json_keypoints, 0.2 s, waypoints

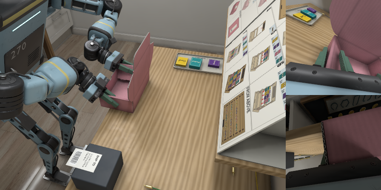R 540 -106 38, 77 -3 -63, 3 100 -1, 9. L 551 94 53, 94 -4 -33, 4 -97 22, 35. Base. Camera 838 -690 682, -22 69 -69, 96 27 -3
{"right": {"points": [447.5, -102.5, 113.5, 540.0, -120.6, 37.8, 540.9, -91.4, 37.6]}, "left": {"points": [437.7, 98.2, 92.4, 552.2, 67.4, 59.3, 550.0, 120.5, 47.4]}, "base": [0.0, 0.0, 0.000]}

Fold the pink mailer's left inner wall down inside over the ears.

{"right": {"points": [447.4, -102.7, 113.5, 540.1, -116.1, 37.8, 540.7, -95.6, 37.6]}, "left": {"points": [438.2, 96.6, 93.2, 552.6, 68.1, 58.5, 549.6, 120.3, 47.1]}, "base": [-0.1, -0.1, 0.000]}
